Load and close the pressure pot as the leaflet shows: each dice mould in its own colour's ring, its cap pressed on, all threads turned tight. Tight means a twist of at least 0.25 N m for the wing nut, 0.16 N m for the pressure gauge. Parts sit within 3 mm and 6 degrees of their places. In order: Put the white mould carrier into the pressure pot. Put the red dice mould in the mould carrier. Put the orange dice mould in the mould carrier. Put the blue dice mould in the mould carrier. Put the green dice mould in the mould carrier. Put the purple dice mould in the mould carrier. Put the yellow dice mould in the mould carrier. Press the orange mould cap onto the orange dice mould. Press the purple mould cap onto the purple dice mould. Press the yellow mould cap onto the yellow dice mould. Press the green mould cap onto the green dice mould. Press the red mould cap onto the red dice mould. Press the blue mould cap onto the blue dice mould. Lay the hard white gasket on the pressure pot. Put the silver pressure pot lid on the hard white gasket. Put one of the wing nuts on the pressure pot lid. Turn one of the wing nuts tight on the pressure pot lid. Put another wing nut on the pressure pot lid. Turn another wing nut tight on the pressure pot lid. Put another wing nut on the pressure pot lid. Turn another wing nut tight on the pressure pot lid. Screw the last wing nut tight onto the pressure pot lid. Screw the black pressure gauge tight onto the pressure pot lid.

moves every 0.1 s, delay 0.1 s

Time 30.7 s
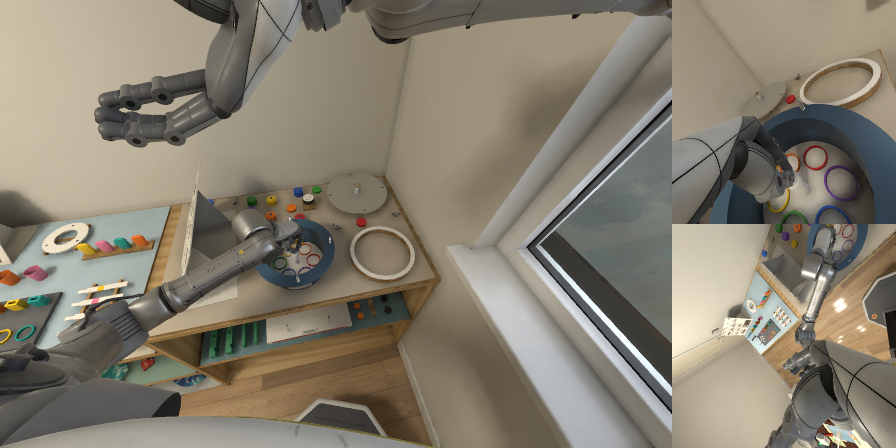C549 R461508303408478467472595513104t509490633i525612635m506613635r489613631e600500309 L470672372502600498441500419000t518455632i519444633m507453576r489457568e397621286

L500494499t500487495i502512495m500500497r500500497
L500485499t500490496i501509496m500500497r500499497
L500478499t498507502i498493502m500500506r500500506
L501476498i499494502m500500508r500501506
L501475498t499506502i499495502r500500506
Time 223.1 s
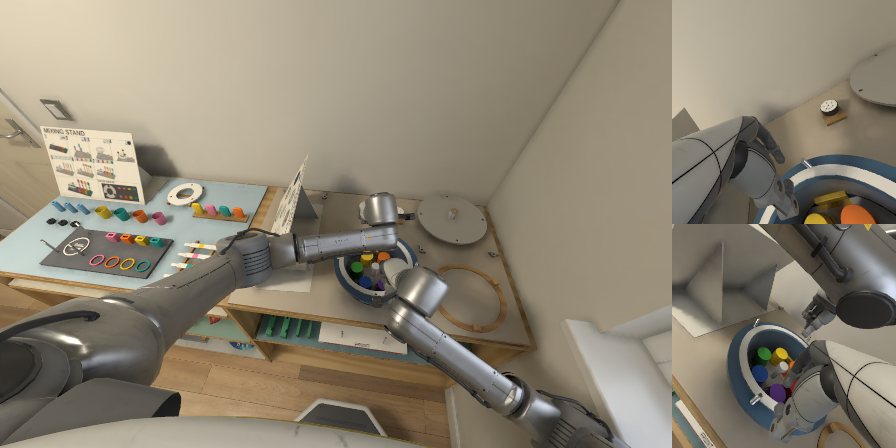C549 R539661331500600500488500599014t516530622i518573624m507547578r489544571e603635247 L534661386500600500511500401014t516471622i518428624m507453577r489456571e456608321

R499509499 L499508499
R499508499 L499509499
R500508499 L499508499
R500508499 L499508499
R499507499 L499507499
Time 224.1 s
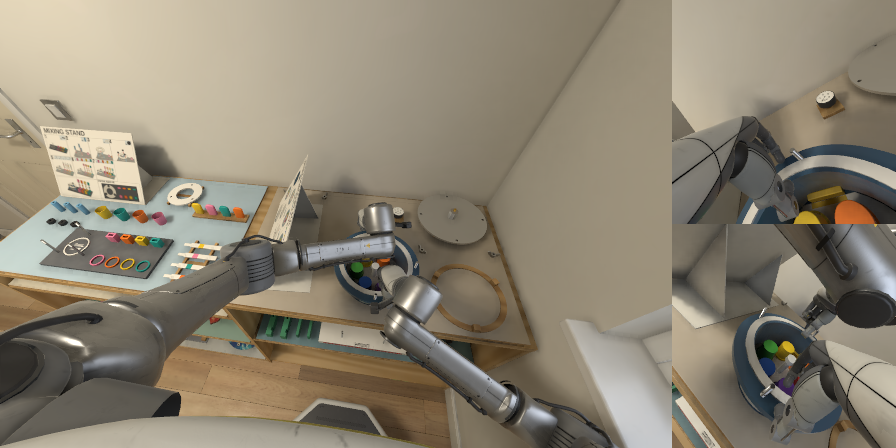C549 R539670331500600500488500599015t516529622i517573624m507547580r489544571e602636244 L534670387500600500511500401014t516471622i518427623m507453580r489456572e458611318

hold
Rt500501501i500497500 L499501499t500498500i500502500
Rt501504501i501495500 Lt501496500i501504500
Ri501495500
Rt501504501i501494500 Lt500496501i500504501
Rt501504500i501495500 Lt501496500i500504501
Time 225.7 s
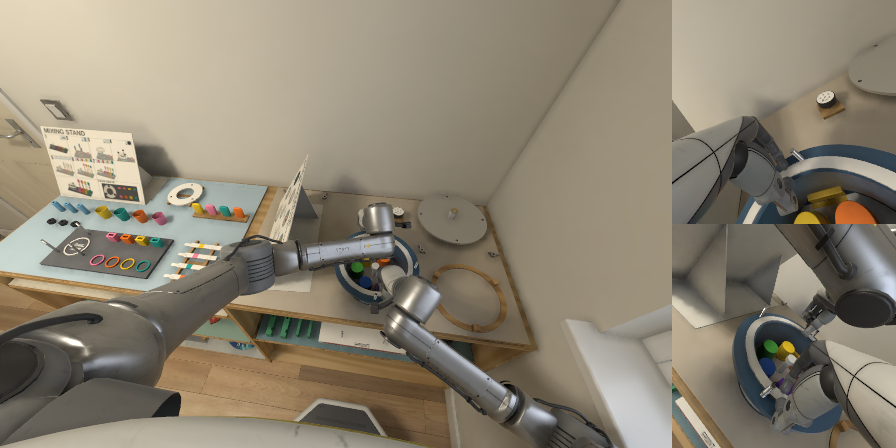C549 R539670332500600500488500599001t517537622i519561624m507547576r489544568e602636244 L534670387500600500511500401004t517467623i519440623m507453580r489456572e458611318

Rm500500497r500500497 Lt501493498i501504498
Rm500500497r500501497 Lt501492498i501505498m500500496r500500497
L500500499t501493498m500500497r500500497
Rm500500497r500501497 Lt501493498m500500497r500500497
Lt501493498m500500497r500500497
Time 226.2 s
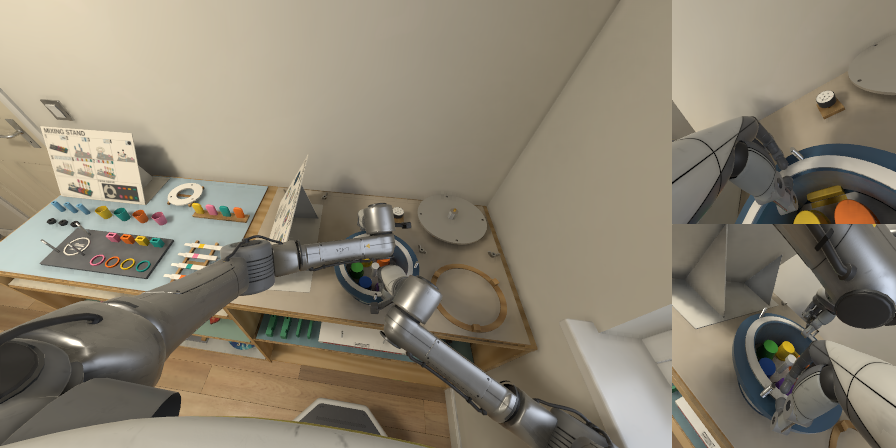C549 R539670332500600500488500599001t517537622i519561624m507547572r489544563e602636244 L534670387500600500511500401003t517466623i520440623m507453575r489456567e458611318

R500500499m500501497r500501498 L500499499
R500499499 Lt501493498m500500497r500499497
R501499498 L501499498
Lt501493498m500500497r500499497
R501500498 L502499498t501493498m500499497r500499498
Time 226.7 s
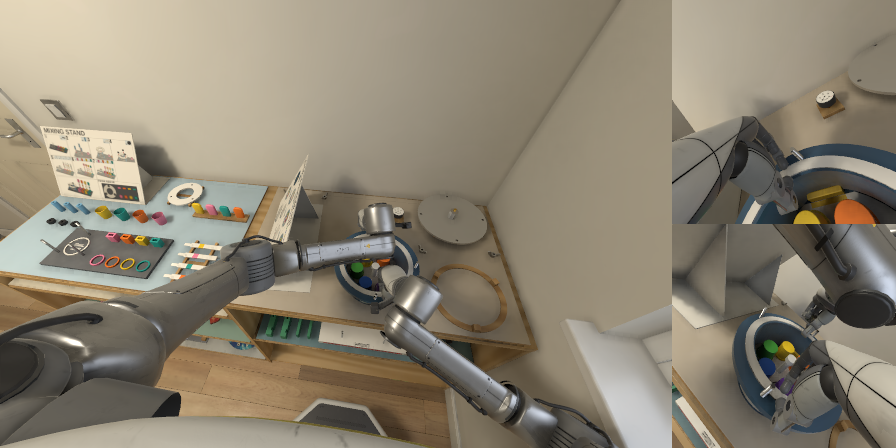C549 R539670331500600500488500599002t517537622i519561624m507548568r489546561e603636243 L534670386500600500511500401003t517466623i520440623m507453571r489455563e458611318

Lt501493498
Lm500499499r500498499
Lt501494498
R500499499 L500499499t501494498
Lt501494498
Lt501494498
Lt501494498
Lt501494498
Lt501494498
Lt501494498
Lt501494498
Lt501494498
Lt501494498
Lt501494498
Lt501494498
Lt501494498
Lt501494498
Lt501494498
Lt501494498
Lt501494498
Lt501494498
Lt501494498
Lt501494498
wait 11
Ri501494497m500501500r500501500 Li501504498
Rt500502499i500497499 Lt500497499i500502499
Rt500499500i500501500m500499500r500499500 Lt500501500i499500500
Rm500499500r500499500 Li500499500
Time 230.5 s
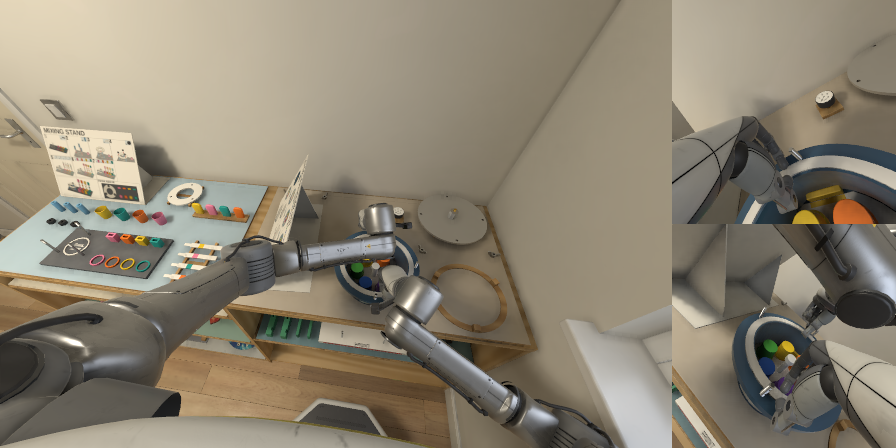C549 R539670331500600500488500599002t517537622i519562624m507549568r489546561e603636243 L534670386500600500511500401003t517465623i520440623m507452568r489453560e459611318

Rt500499500
Rt500498500i500502500 Lt500502500i500498500
Rt500497500i500503500 Lt499504500i499494500m500501504r500502504
Rt499495500i499507500m500499505r500499504 Lt499506500i499490501m500501506r500501505
Rt499493500i499509500m500499507r500499506 Lt499505500i499491501m500500506r500501506
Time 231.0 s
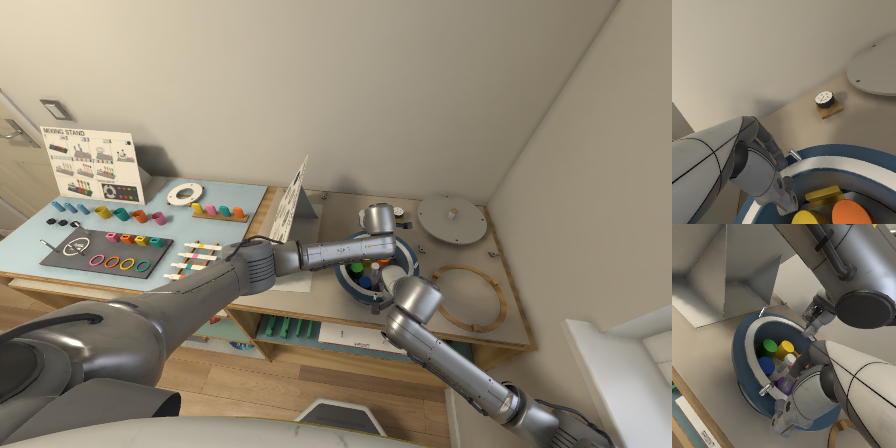C549 R539670331500600500488500599005t517535622i519564624m507548568r489545561e603636243 L534670386500600500511500401006t517467622i519437623m507452569r489454561e459611318

Rt499495500i499506499m500499508r500498507 Lt500502500i499494501m499500507r500501506
Rm500500506r500499506 Li499496501m499500506
Rm500501505 Li499497500r500502504
Rr500500502 Li499497500m500500502r500501502
Rr500500501
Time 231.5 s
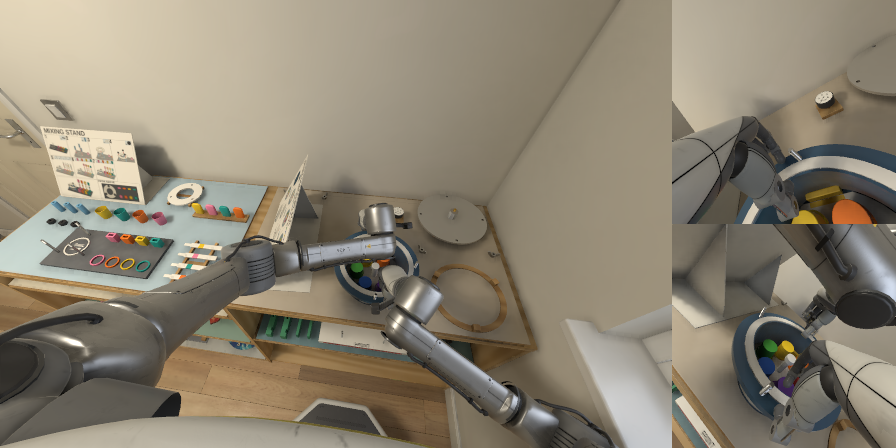C549 R539670331500600500488500599015t516528622i518572623m507547579r489543570e603636243 L534670386500600500511500401015t516471622i518427623m506453579r489456571e459611318

Rr500500501
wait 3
Li499500501
hold
L499500499
hold
hold
Rt500499500i500501500 L496487500t500501500i500499501
R499497499 L491473500500502500500
R498487500t500498500i500501500 L480464501500506500500i500500499
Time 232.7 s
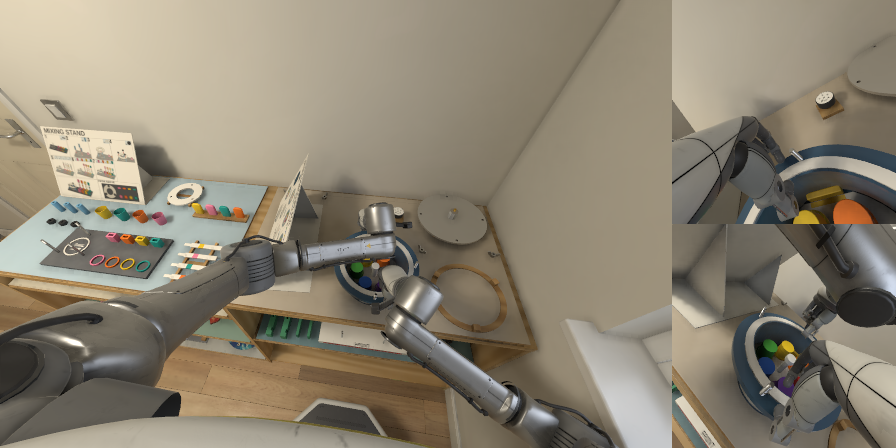C549 R539670331500600500488500599016t516528622i518573623m507547580r489543571e603636243 L534668386500600500511500401015t516471622i517426624m506453580r489457571e458611319

R496475502t500499500 L470460502500510500500i500500499e460487513
R488466509t500501500 L464458503500512500500e454483513
R479463517t500501500 L462459504499513500500e454481511
R471468524 L462460504499513500500e456479509
R467474529 L462459504499512500500
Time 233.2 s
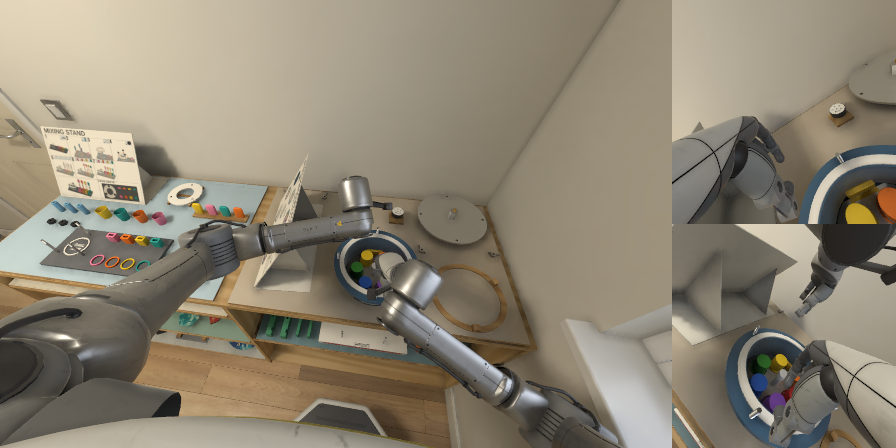C549 R533655337500600500488500599017t516528622i518573623m507547580r489543571e596635258 L517645388500600500490501400016t516472622i517426624m506453580r489456571e431602325

R465477530 L463459503499512500500
R465477530 L463459503500512501500
R465477530e471484543 L463458503500512501500
R465477530e482474549 L464458503499513500500
R466478529e492464554 L464459503499513500500
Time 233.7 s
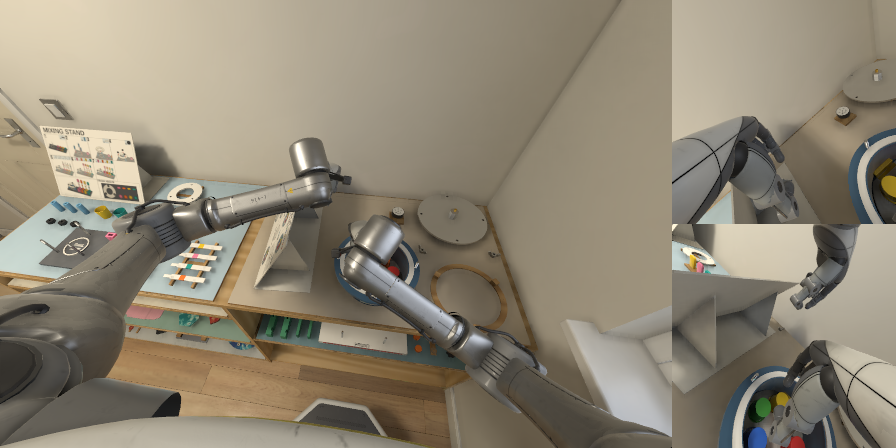C549 R517644352500600500488500599017t516528622i518573623m507547580r489543571e582630276 L499625390500600501471501404016t516472622i517426624m506453580r489456571e414591325

R469479528e496458552 L466461503499512500500
R476482523e497463541 L473468503499509500500
R485487515e498472528 L481476501500506500500
R494493507e500485514 L491486499500504500500
hold
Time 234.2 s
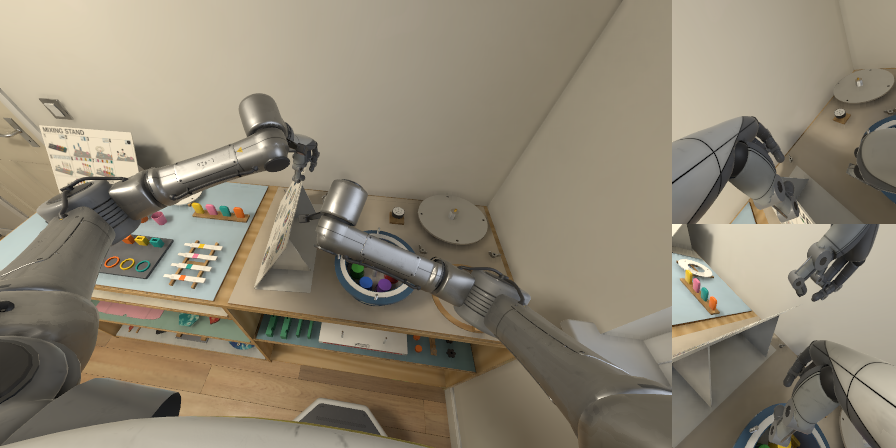C549 R501634366501600500488500599017t516528622i518574623m507547580r489543571e579610300 L483607392500600501452501412016t516472622i517426624m506453580r489456571e397576322

hold
hold
hold
L500499499
hold
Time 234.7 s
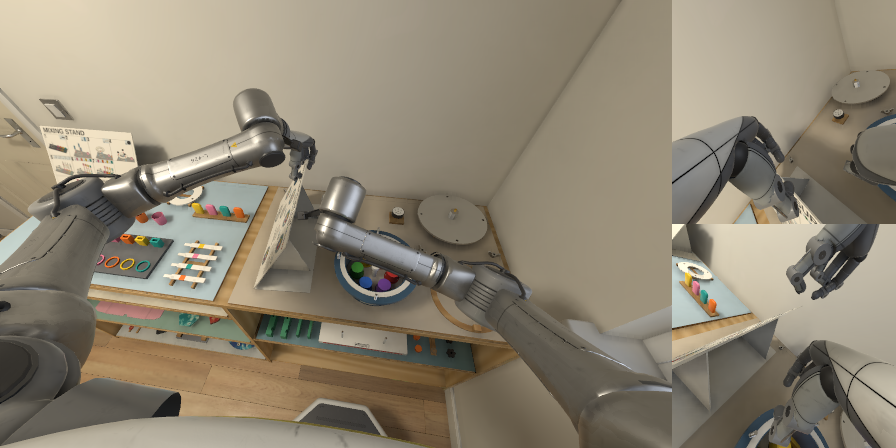C549 R501634366500600500488500599017t516528622i518574623m507547580r489543571e579611301 L482607392500600500452500413016t516472622i517426624m506453580r489456571e397576323

hold
L502499499
hold
hold
hold
B501499497
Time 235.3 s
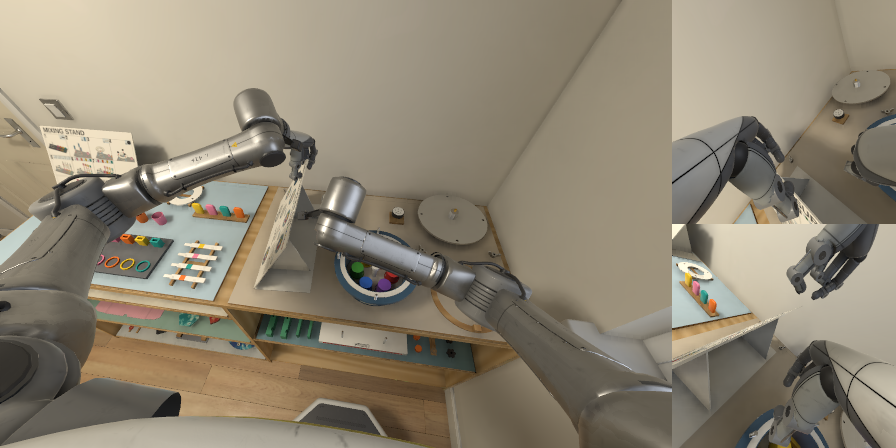C549 R501634366500600500488500599017t516528622i518574623m507547580r489543571e579611300 L483607392500600500452500412016t516472622i517426624m506453580r489456571e397576323

B503498489
B507495477
B511492465
B514490454
R504500500 B516488444
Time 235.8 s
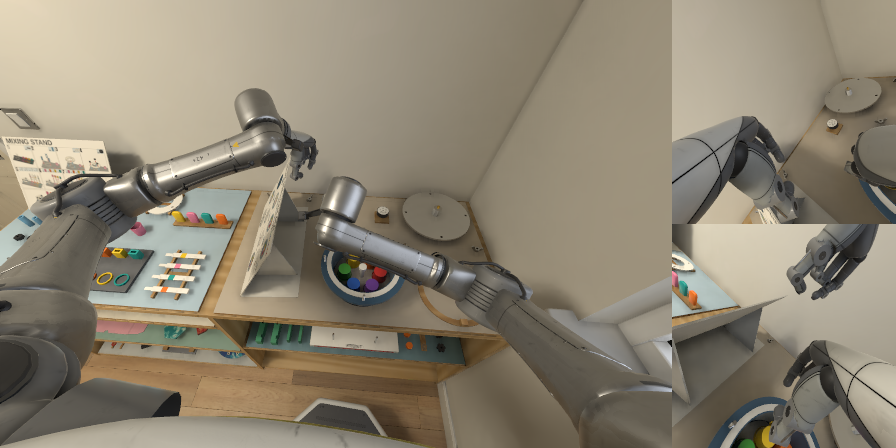C549 R502634367500600500488500599017t516528622i518574623m507547580r489543571e578611302 L483607392500600500452500412016t516472622i517426624m506453580r489456571e396577321

B518486436
B520484430
B521483426
B522483424
B522483424
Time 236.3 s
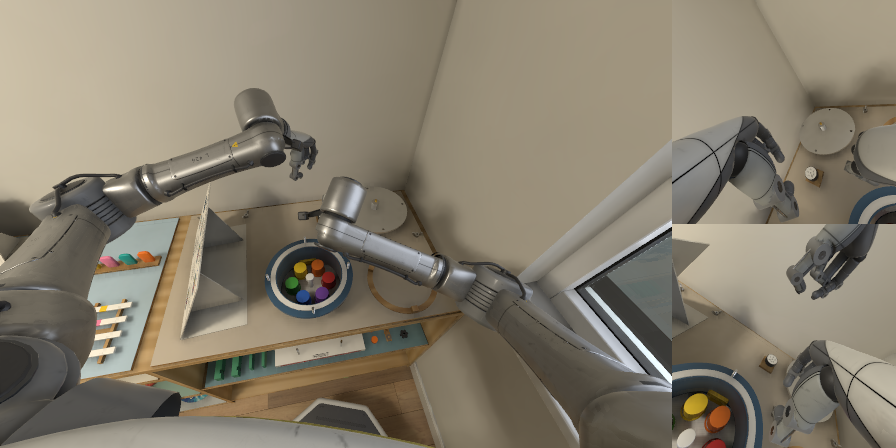C549 R501634366500600500488500599017t516528622i518574623m507547580r489543571e580611300 L483607392500600500452500413016t516472622i517426624m506453580r489456571e397576323

B521483426
B520484430
B518486437
B516488445
B513490455
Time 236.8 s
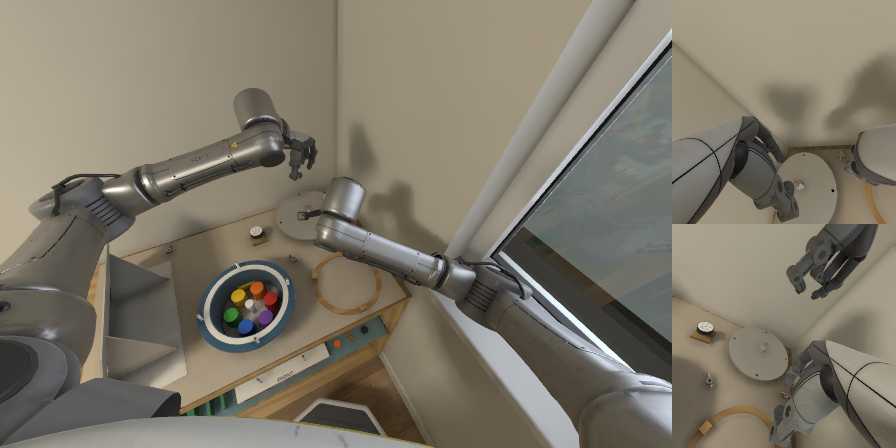C549 R501634366500600500488500599017t516528622i518574623m507547580r489543571e576611301 L482607392500600500452500412016t516472622i517426624m506453580r489456571e393576319

B510493466
B506495478
B503498490
hold
hold
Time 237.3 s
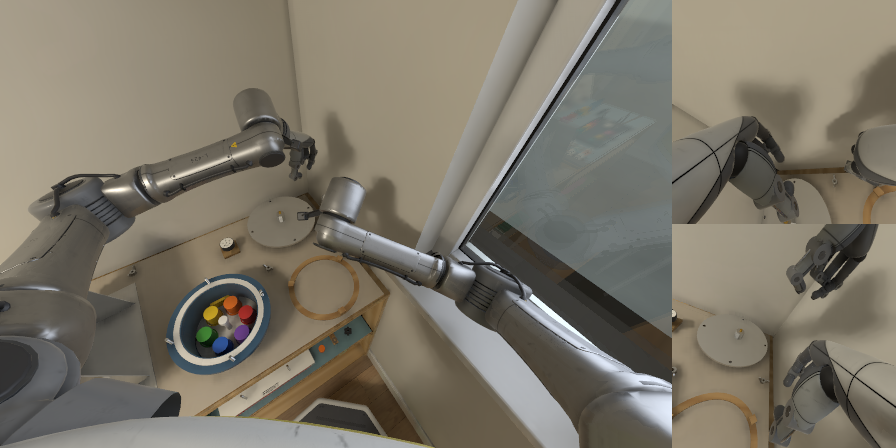C549 R501634366500600500488500599017t516528622i518574623m507547580r489543571e578611300 L482607392500600500452500412016t516472622i517426624m506453580r489456571e396576322

hold
hold
L503499499
hold
hold
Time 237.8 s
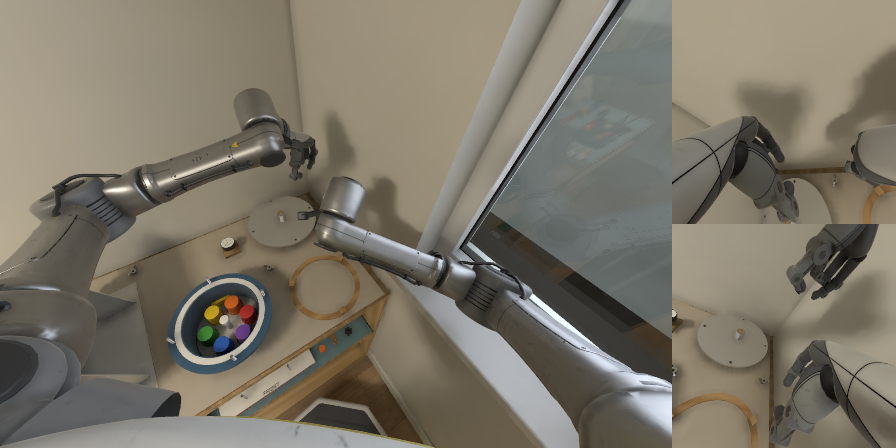C549 R501634366500600500488500599017t516528622i518574623m507547580r489543571e579611300 L483607392500600500452500412016t516472622i517426624m506453580r489456571e397576323

hold
hold
hold
Le498488503
Le493474504
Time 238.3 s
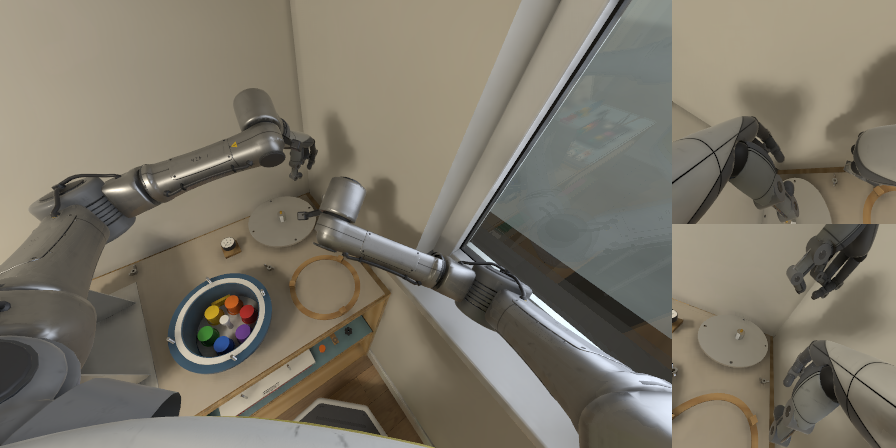C549 R501634366500600500488500599017t516528622i518574623m507547580r489543571e579611300 L483607392500600500452500412016t516472622i517426624m506453580r489456571e396574323

Le494470505
Le495471504
Le496480502
hold
hold
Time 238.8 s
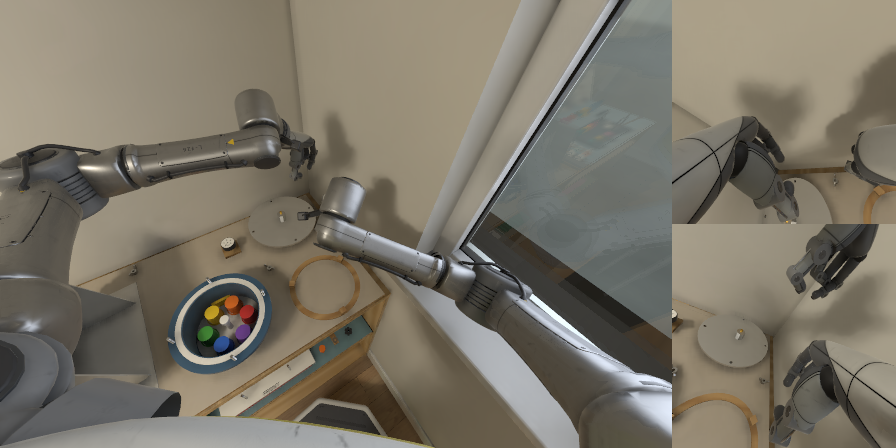C549 R501634366500600500488500599017t516528622i518574623m507547580r489543571e579611300 L483607392500600500452500412016t516472622i517426624m506453580r489456571e393563324

hold
hold
Lt500502501i500498502m500500502
Lt498509508i500488510m499498517
Lt495523512i503475512m499486538
Lt494530509i507469507m499453549
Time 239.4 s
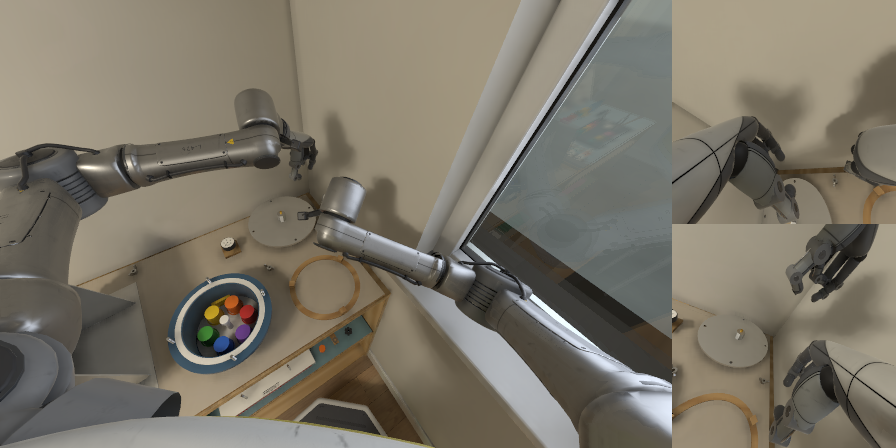C549 R501634366500600500488500599017t516528622i518574623m507547580r489543571e579611300 L483607392500600500452500412036t513483631i518410634m506451601r489456571e393562324

Lt496526502i506478501m501440534
Li505490499m501455513
Lt499507498i502497499m501478501
hold
Lt500499500i500499500m501500500
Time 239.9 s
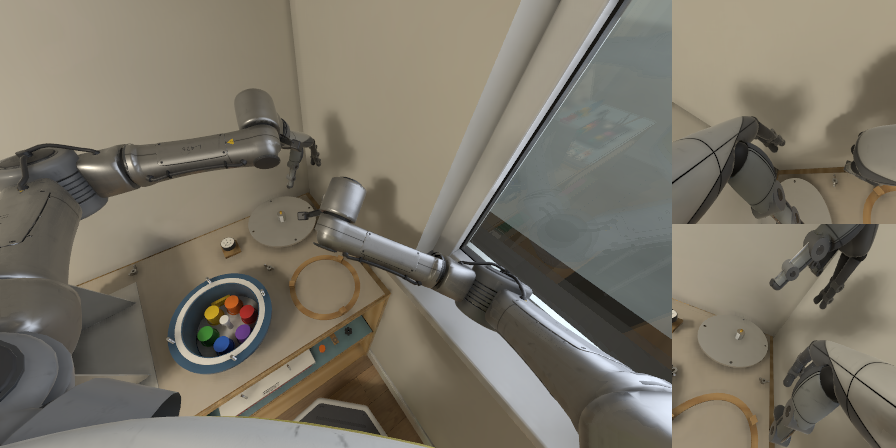C549 R501634366500600500488500599017t516528622i518574623m507547580r489543571e579611300 L483607392500600500452500413103t509510633i525391636m506388636r489456571e393562324

L497507502t501494501i501501500m500506500
L492517507500501500500t501491501i501505500m500509500
L486529511500502500500t502490500i500509500m500510500
L482538515t502490500i500509500m500511500
L480541517501502500500t502491500i500509500m500511500
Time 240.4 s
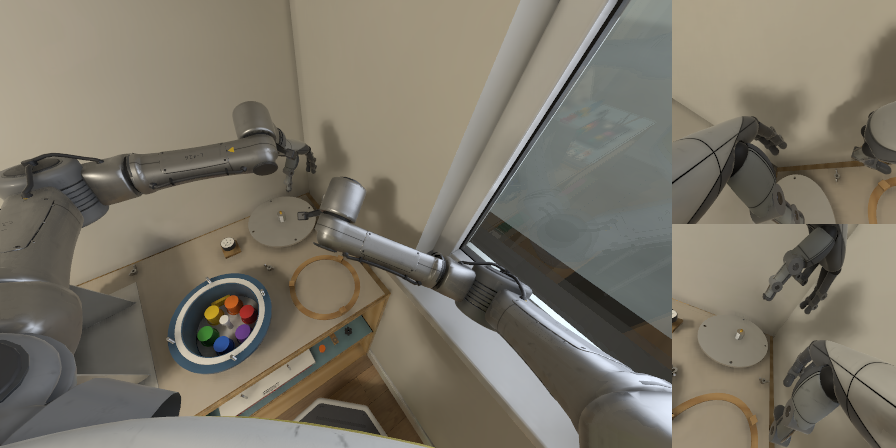C549 R501634366500600500488500599017t516528622i518574623m507547580r489543571e579611301 L478616396500600500450500413083t511498634i526398636m507399635r489456571e392566323

L479542517501502500500t502490500i500510500m500511500
L479542517501502500500t502490500i500510500m500510500
L479542517501502500500t501491500i500509500m500505500e506514500
L479542517501502500500t501497500i500503500m500504500
L479541517t500498500i500504500
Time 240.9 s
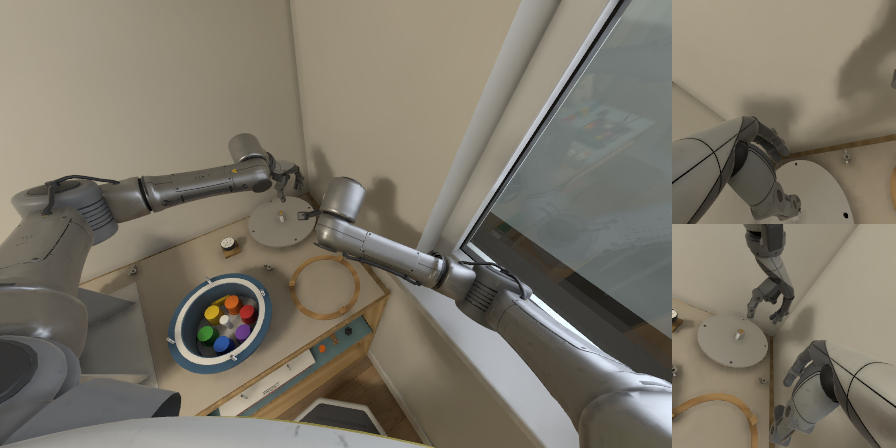C549 R501634366500600500488500599017t516528622i518574623m507547580r489543571e579611300 L466640406500600499446500416054t513484634i526413636m507414636r489456571e393575320

L479542517501502500500t500498500i500502500m500503500
L480542518t500501500i500501500m500501500
L480541518501502500500t500499500i500501500
L480540517
L483533514501501501500
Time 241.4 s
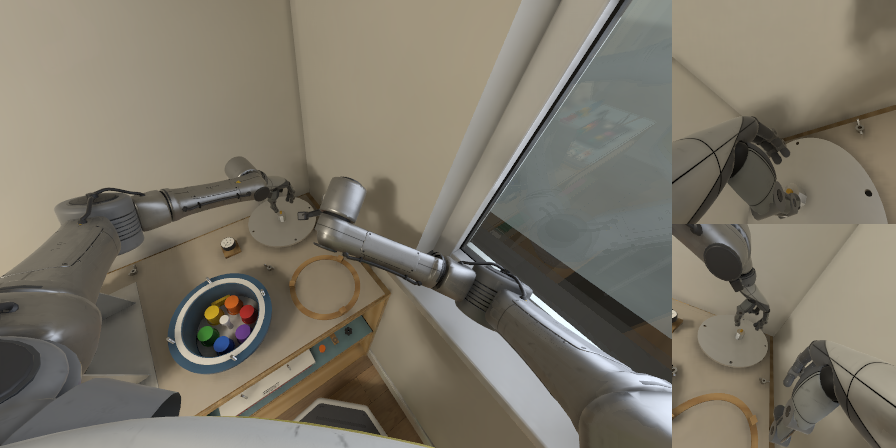C549 R501634366500600500488500599017t516528622i518574623m507547580r489543571e579611300 L454664417501600499443500418050t513483634i526415636m507417636r489456571e400583322

L488524510501501501500
L494512505
hold
hold
hold
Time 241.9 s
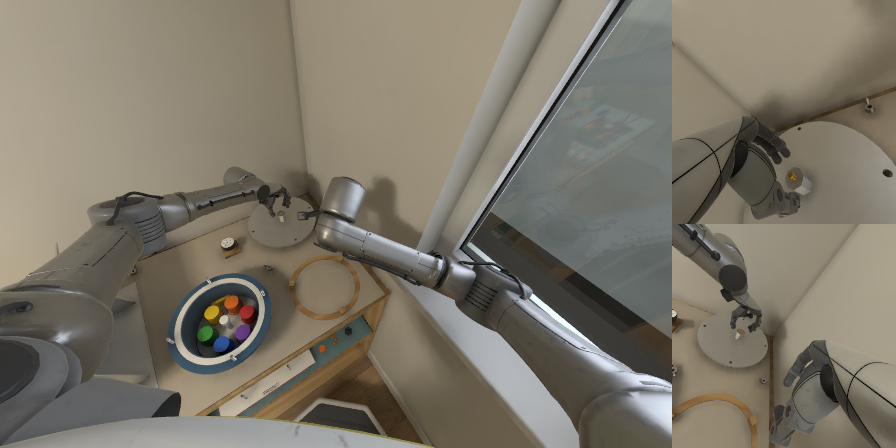C549 R501634366500600500488500599017t516528622i518574623m507547580r489543571e579611300 L449673421500600500442500418049t513482634i526416636m507417636r489456571e408587324

L501499498
hold
hold
hold
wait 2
L502497497
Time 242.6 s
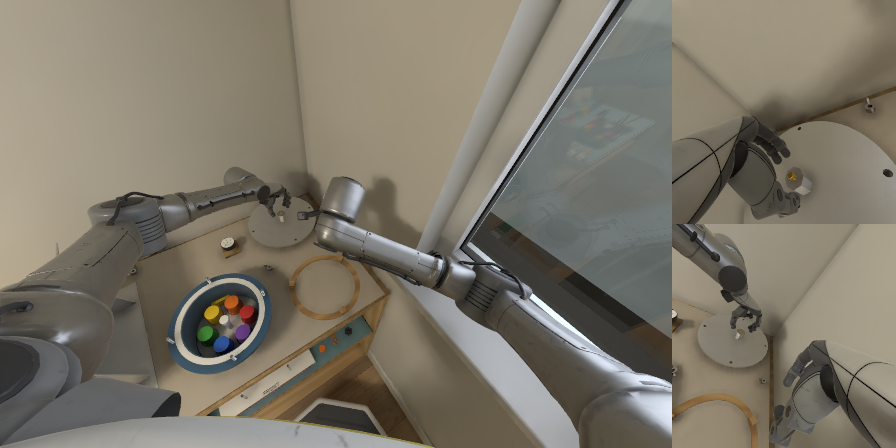C549 R501634366500600500488500599017t516528622i518574623m507547580r489543571e579611300 L449674421500600500442500418049t513482634i526416636m507417636r489456571e408587324

hold
hold
L501500498i500501500m500501500
L502510498t501497500i500505500m500504500
L502521498t501495500i500506500m500505500
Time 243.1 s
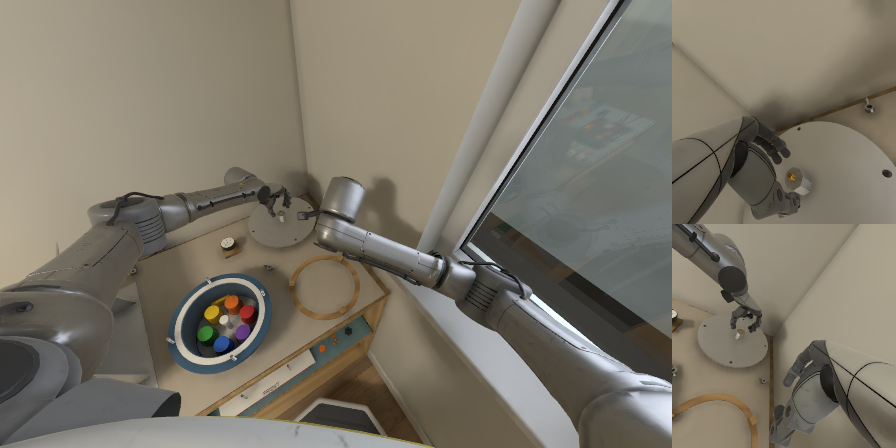C549 R501634366500600500488500599017t516528622i518574623m507547580r489543571e579611300 L450674421500600500442500418049t513482634i526416636m507417636r489456571e408587324

L502524498i500507500m500505500
L501521498t501496500i500507500m500505500
L501511498t501496500i500507499m500505500
L501502497t501496500i500507499m500505500
Lt501496500i500506500m500505500
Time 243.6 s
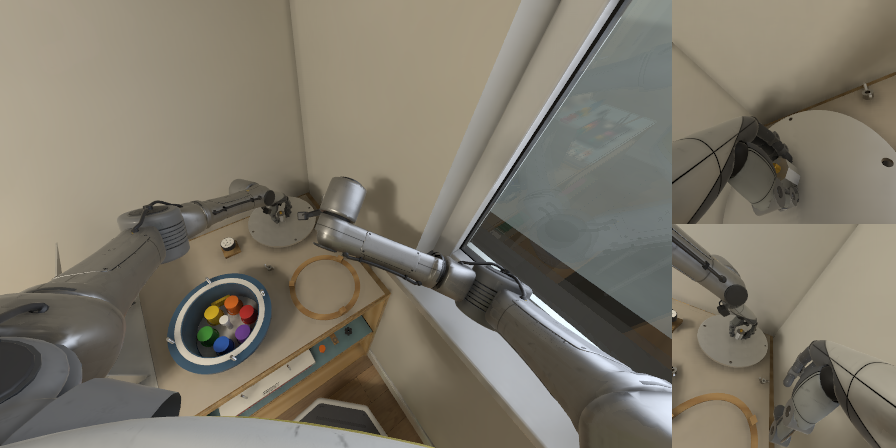C549 R501634366500600500488500599017t516528622i518574623m507547580r489543571e579611300 L450685421500600500442500418031t514475634i526429635m507427635r489456571e416593325

Lt501496500i500499500m500505500
Lt500494499i499503499m500504499
Lt502478493i498512496m500511495r500500498
Lt504464486i497519493m499517491r500500497
Lt503471490i498515495m499514494r500500497
Lt502472490r500500497
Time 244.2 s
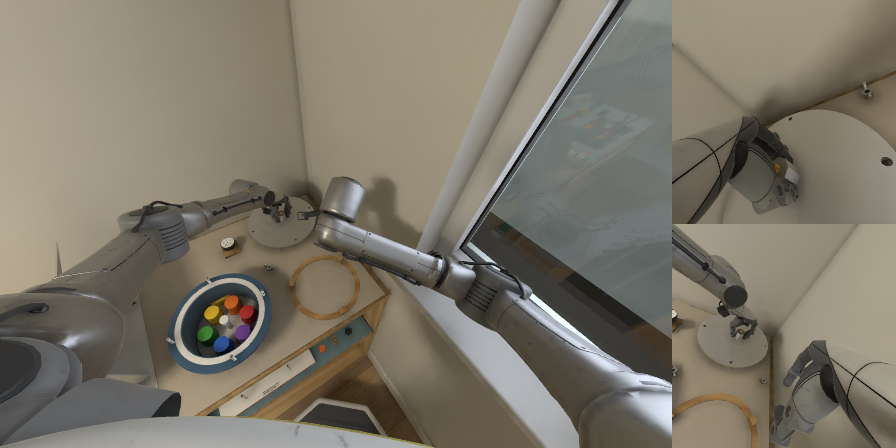C549 R501634366500600500488500599017t516528622i518574623m507547580r489543571e579611300 L450685421500600500442500418025t515472634i525430635m507429635r489456569e416593325

L501497498t503468488i498517494m500516493r500500497
Lt503464485i497519493m500518492r500500497
Lt504462485i497520493r500499497
Lt504463485r500499497
Lt504463484r500499497
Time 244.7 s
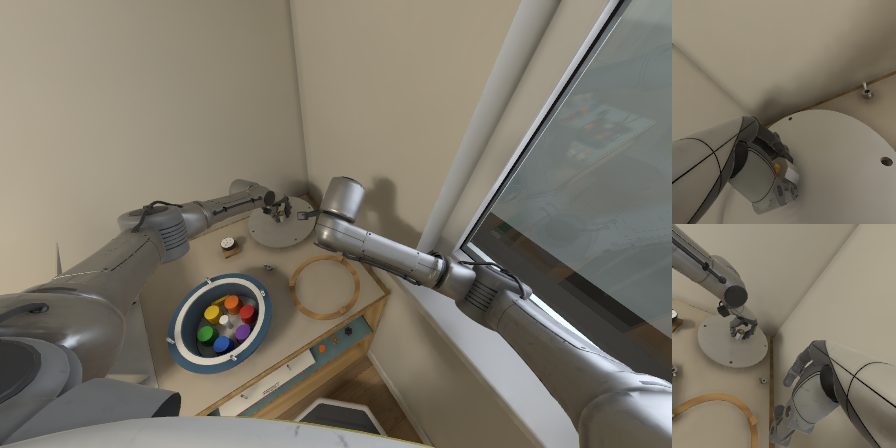C549 R501634366500600500488500599017t516528622i518574623m507547580r489543571e579611300 L450685421500600500442500418025t515471634i526431635m507429635r489456564e416593325

Lt504461483m499519491
Lt504461483i496520492r500499498
Lt504461483
Lt504461483r499498499
L501496498t504461483i497521492
L501495498t504461483
L501494498t504461483
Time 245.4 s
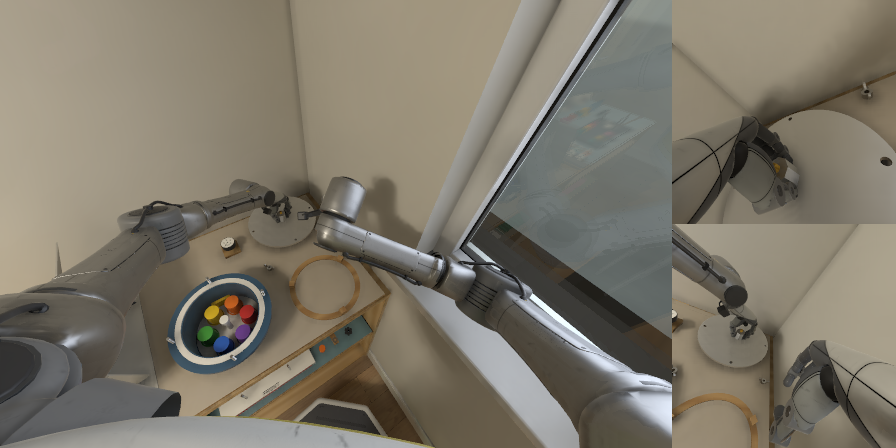C549 R501634366500600500488500599017t516528622i518573623m507547580r489543571e579611300 L450685421500600500442500418025t515471634i525431635m506429635r489453560e416593325

L501493498t503461483
L501492498t503461483
L502491498t503461483
L502490497t503461483
L501490497t503461483
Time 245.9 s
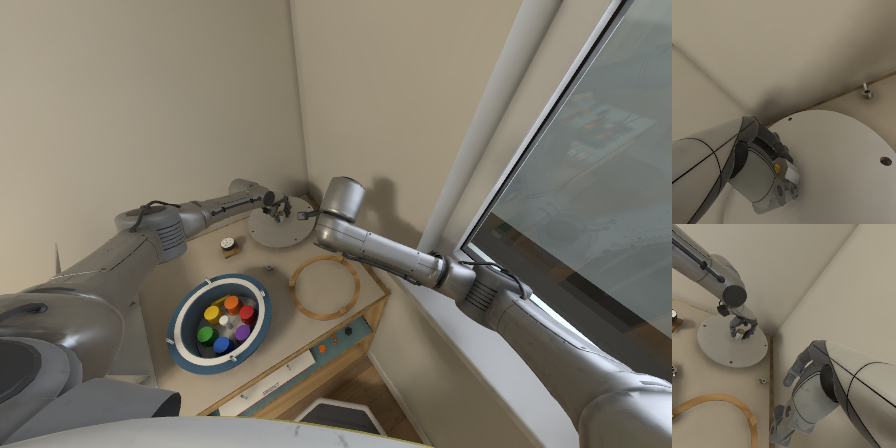C549 R501634366500600500488500599017t516528622i518574623m507547580r489543571e580611300 L450684420500600500442500418025t515471634i525431635m506429635r488453560e416593324

L501489497t503461483
L501488496t503461483
L501488496t503461483e499493503
L501485496t503461483
L502485496t503461483
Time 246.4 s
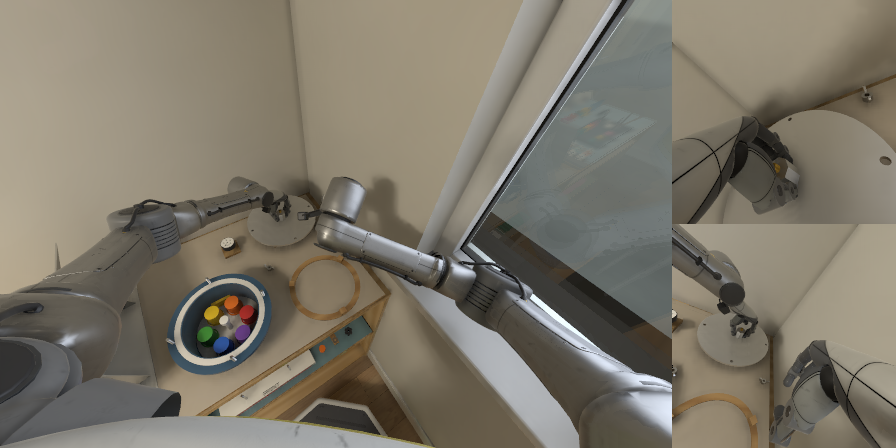C549 R501634366500600500488500599017t516528622i518574623m507547580r489543571e580611300 L450682420500600500442500418025t515471634i525431635m506429635r488453560e413591324

Lt502461483
Lt502461483
Lt502461483
Lt502461483
Lt502461483
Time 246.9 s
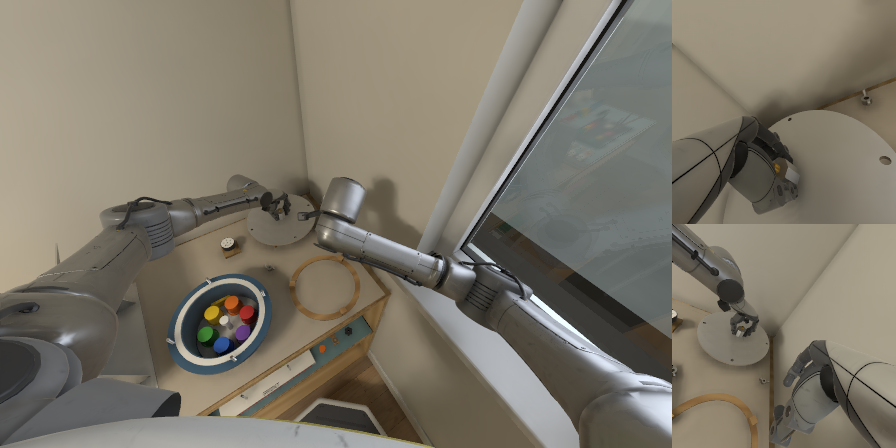C549 R501634366500600500488500599017t516528622i518574623m507547580r489543571e580611299 L450680419500600500442500418025t515471634i525431635m506429635r488453560e411590323

Lt502461483
L501490497t502461483
L500485496t502461483
L499481490t502461483
L497479481t502461483
L495478471500501500500t501461483
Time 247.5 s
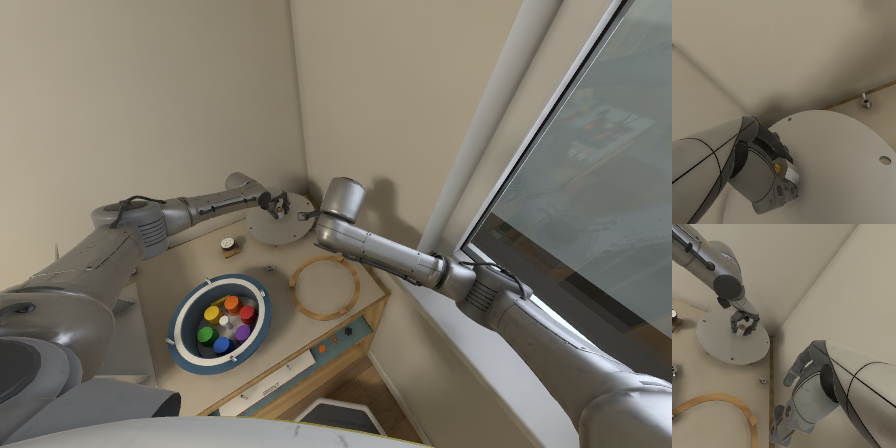C549 R501634365500600500488500599017t516528622i518574623m507547580r489543571e580611299 L450677418500600500442500418025t515471634i525431635m506429635r488453560e407589322

L493477463t501461483
L493477458t501461483
L493478457t501461483
L493478458t501461483
L493478458t501461483
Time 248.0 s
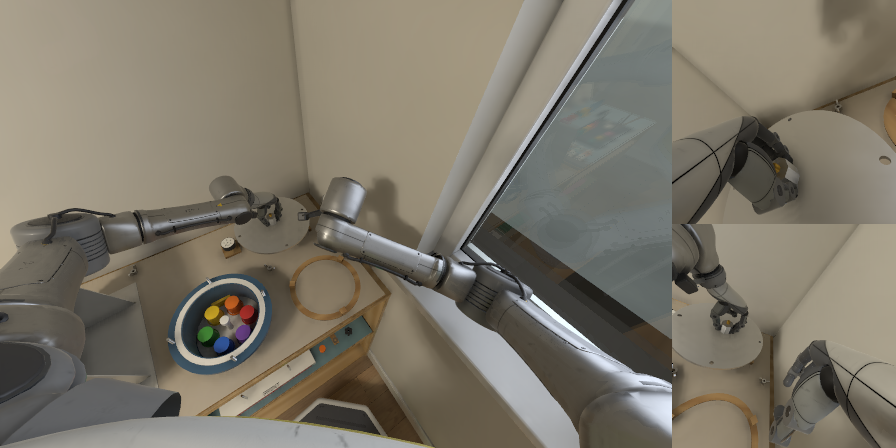C549 R501634366500600500488500599017t516528622i518574623m507547580r489543571e580611300 L446668400500600501442500419025t515471634i525431635m506429635r488453560e387585310

L493478458t501461483
L492479458t501461483
L492478458t501461483
L492477459t501461483
L493478458t500461483e480480478
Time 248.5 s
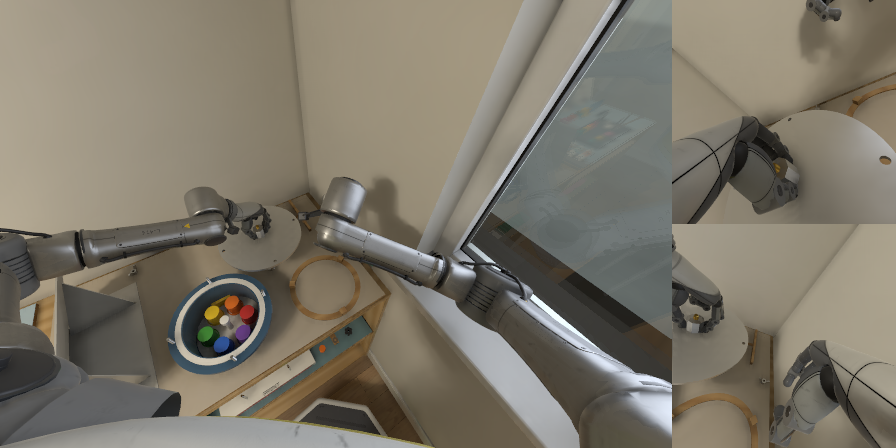C549 R501634366500600500488500599017t516528622i518574623m507547580r489543571e580611300 L441658378500600501442500419025t515471634i525431635m506429635r488453560e371579294

L493479458t500461483e482480478
L492484457t500461483e484483476
L491490456t500461483e486485475
L491495455t500461483e487486474
L492497455t500461483e488487473
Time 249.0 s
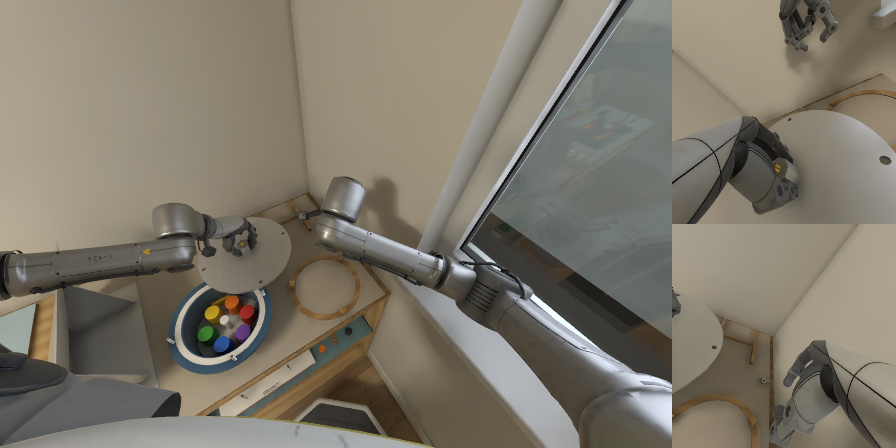C549 R502634366500600500488500599017t516528622i518574623m507547580r489543571e580611300 L435651354500600500442500419025t515471634i525431635m506429635r488453560e359569275

L492497455t500461483m500519492e488483473
L492496455500501500500t500461483
L491496455t500461483
L492496455t500461483
L492496457t499461483
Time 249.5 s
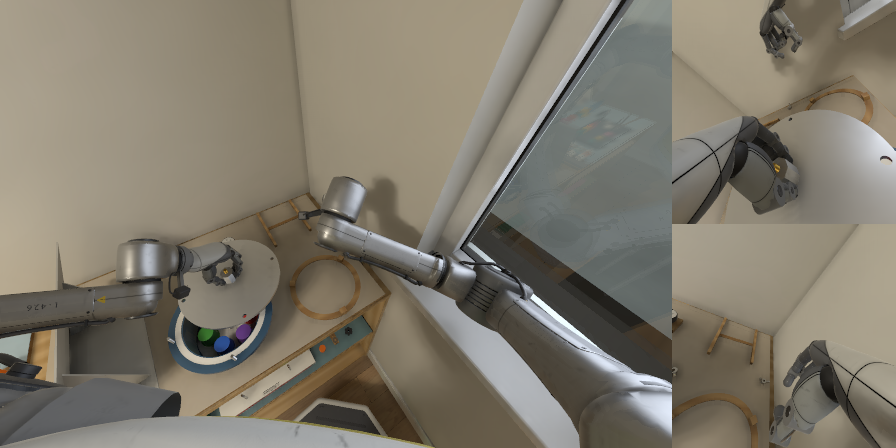C549 R502634366500600500488500599017t516528622i518574623m507547580r489543571e580611300 L431651333500600501441501419025t515471634i525431635m506429635r488453560e354563262

L494496462t499461483
L495497470t499461483
L497496478t499461483
L498496486t499461483
Lt499461483
